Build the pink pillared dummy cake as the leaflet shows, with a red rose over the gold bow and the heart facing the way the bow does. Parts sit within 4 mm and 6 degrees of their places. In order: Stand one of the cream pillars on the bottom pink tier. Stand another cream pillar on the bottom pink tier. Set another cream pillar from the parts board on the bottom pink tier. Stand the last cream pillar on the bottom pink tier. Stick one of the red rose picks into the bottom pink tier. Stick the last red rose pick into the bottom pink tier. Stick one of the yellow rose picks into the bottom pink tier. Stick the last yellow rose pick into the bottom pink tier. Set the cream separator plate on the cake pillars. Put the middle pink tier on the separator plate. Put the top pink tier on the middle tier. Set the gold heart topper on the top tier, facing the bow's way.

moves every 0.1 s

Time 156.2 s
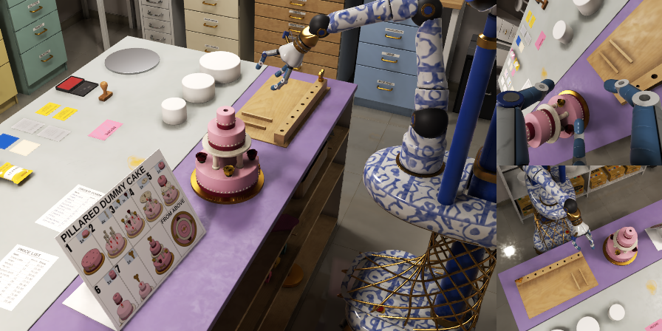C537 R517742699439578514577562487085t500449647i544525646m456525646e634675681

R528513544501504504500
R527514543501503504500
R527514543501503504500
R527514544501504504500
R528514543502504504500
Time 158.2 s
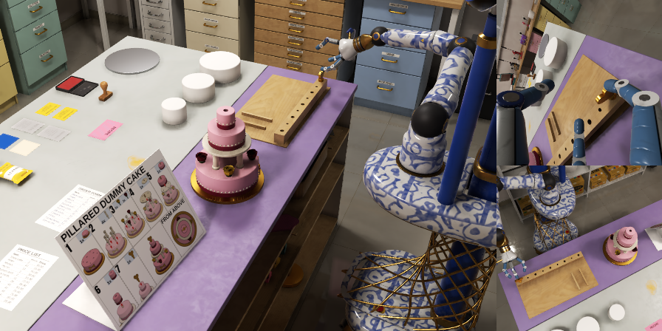C537 R574770789425555536550583476085t500449647i544525646m456525646e680724712

R506503508
R502501503
hold
hold
hold
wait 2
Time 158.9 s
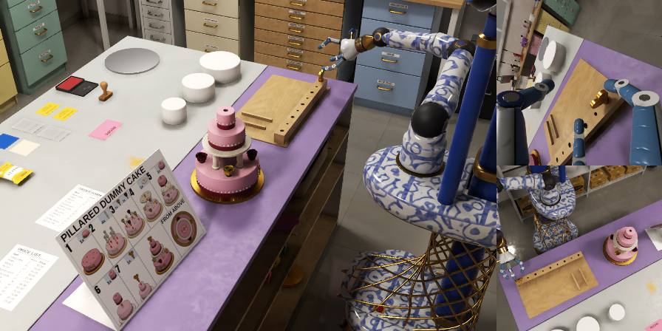C537 R575771791425554537549584477085t500449647i544525646m456525646e681727712

R496506501i499499500m501500500
R492513502499500500500t500505500i493496500m507496500
R489521503t500502500i498499500m502499500
R490526502t500504500i496497500m505497500
R494524501t500501500i501500500m499500500
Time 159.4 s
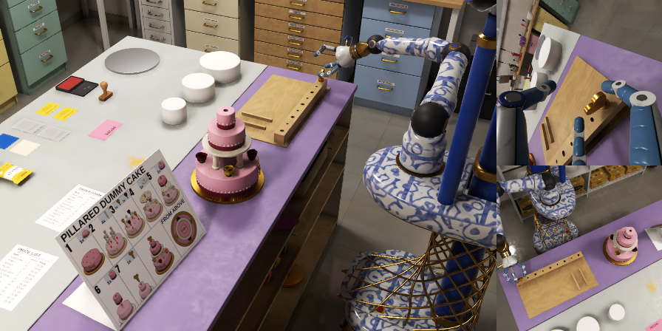C537 R571781792424554536549584476076t500453647i540523646m460523647e678731715

R497517500
R499508500i501501500m499501500
R500503500
hold
hold
Ri493496500m507496500
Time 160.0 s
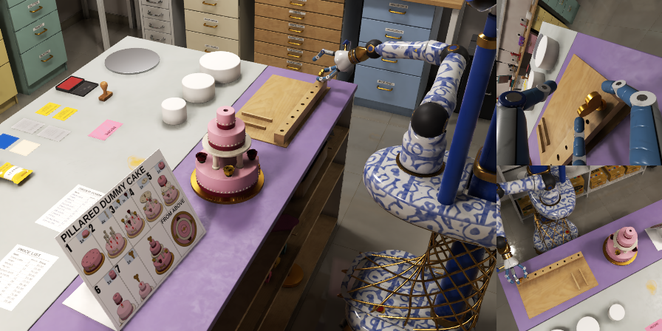C537 R570784792424554537549584476077t500453647i540523646m460523647e677733716

hold
Ri493496500m507496500
Ri494496500m507496500
Ri495497500m505497500
Ri496498500
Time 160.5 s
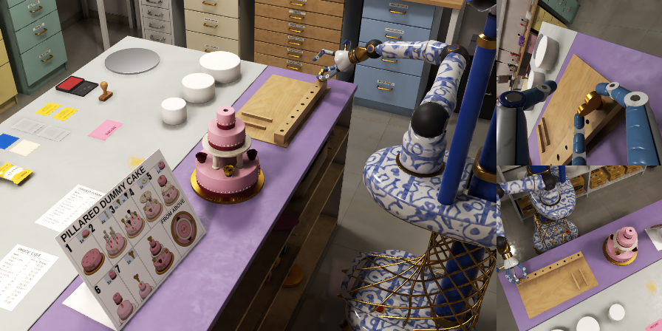C537 R570784792425554537549584476065t500453647i532518647m468518647e677733716

Ri493497500m506497500
Ri492497499m508497499
Ri491498499m509497498
Ri490498498m510498498
Ri489499498m511499498
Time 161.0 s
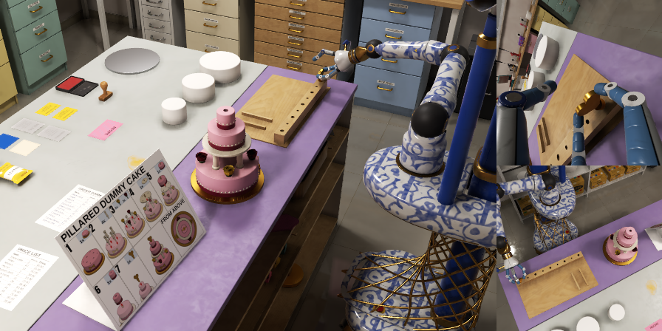C537 R570784792425554537549584476062t500453647i531517647m469516647e677733716

Ri489501498m512500498
R500498500
R500490500
R500480499
R499469498
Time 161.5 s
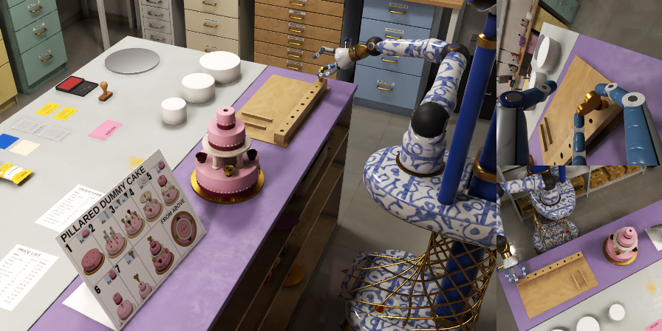C537 R571780792425554537549584476063t500453647i531518648m469518648e677731716

R496462495500499500500
R489462485500498500500
R483466475500497500500
R477472467500496500500e494470490
R474478462500496500500
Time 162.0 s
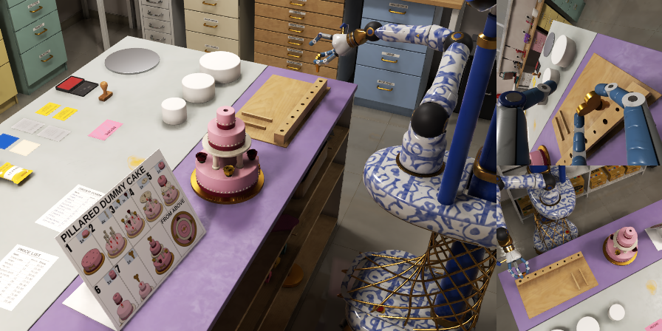C537 R564762782423555534550584478063t500453647i531518648m469518648e676717711

R471481459500495500500
R471483457500495501500
R470483457500495501500
R470483457500495500500
R470484457499495500500
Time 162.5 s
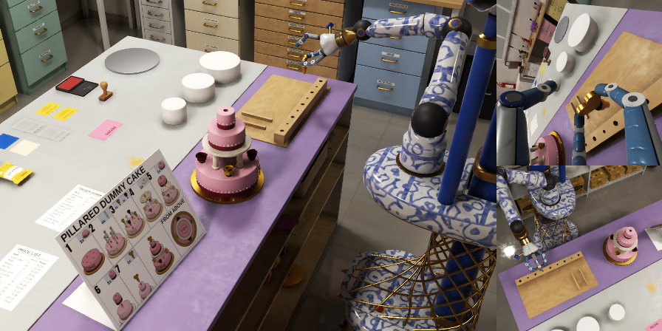C537 R548753759421554528551584482063t500453647i531518648m469518648e668702705

R471484456499494500500
R471484456500494500500e481476486
R471484457500495500500
R470484457500495500500
R471484457500495500500
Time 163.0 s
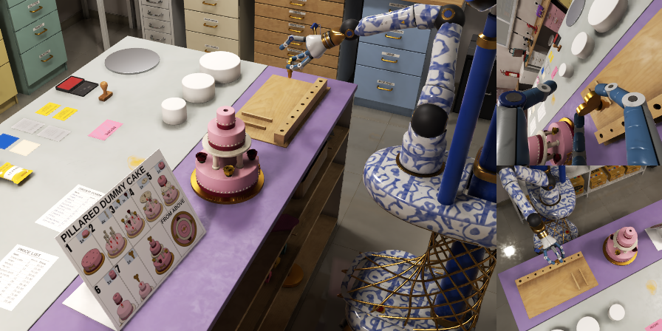C537 R532745735419555520553584486063t500453647i531518648m469518648e657689698

R471484456500495501500
R471483456500495501500
R471484456500495500500
R472484456500495500500
R472484456500495500500
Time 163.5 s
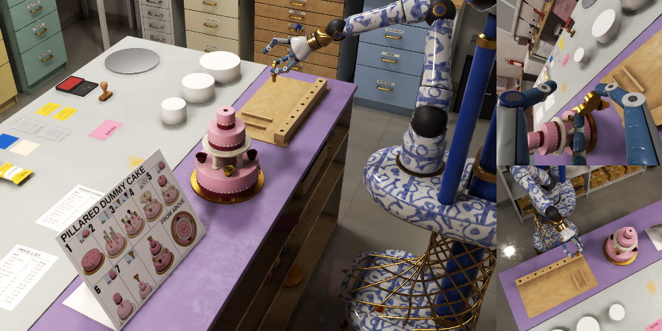C537 R517737712417555513554584491063t500453647i531518648m469518648e645680689

R473484456499495500500
R473484455499495500500
R473484455500495500500
R473484455500495501500
R474485455500495501500
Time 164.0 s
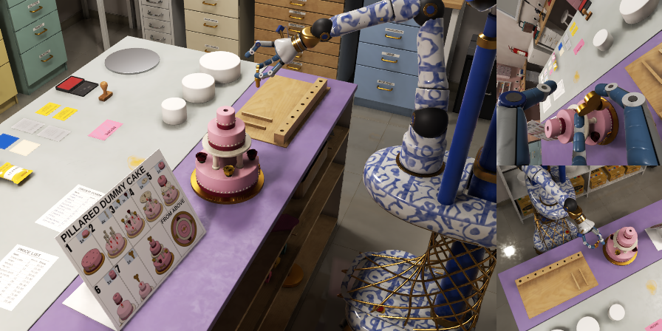C537 R502728687417555506555584496063t500453647i531518648m469518648e633675681

R475485455500495500500
R475484454500495500500
R475485454500495500500
R476485454500496500500
R477485455500496501500
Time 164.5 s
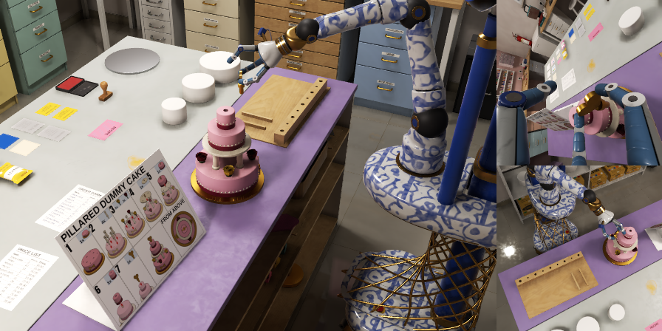C537 R488720663417555499555583501063t500453647i531518648m469518648e620674673

R477486455500495501500
R478489458500496500500
R480494462500496500500
R486500472
R493506484
